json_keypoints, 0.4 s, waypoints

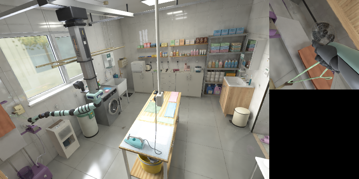R 776 503 1186, 97 13 18, -4 91 -41, 0, tips 57 99 79, 22 53 76, 5 53 75, -12 51 76, -29 49 68. Base. Camera -1203 1159 2083, 41 -82 -41, -91 -39 -11
{"arm": {"points": [658.9, 487.9, 1164.3, 776.3, 494.0, 1190.5, 775.4, 512.2, 1182.2], "thumb": [57.4, 99.1, 78.5], "index": [22.3, 52.9, 76.4], "middle": [5.0, 53.5, 75.5], "ring": [-12.1, 51.1, 75.6], "little": [-29.3, 49.0, 68.3]}, "base": [0.0, 0.0, 0.000]}

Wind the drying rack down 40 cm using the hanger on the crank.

{"arm": {"points": [671.7, 488.5, 1185.5, 788.8, 487.5, 1213.2, 789.1, 506.1, 1205.8], "index": [22.3, 52.4, 76.5], "middle": [5.0, 53.1, 75.5], "ring": [-12.0, 50.5, 75.0], "little": [-29.2, 48.9, 69.0]}, "base": [-0.2, 0.0, 0.001]}
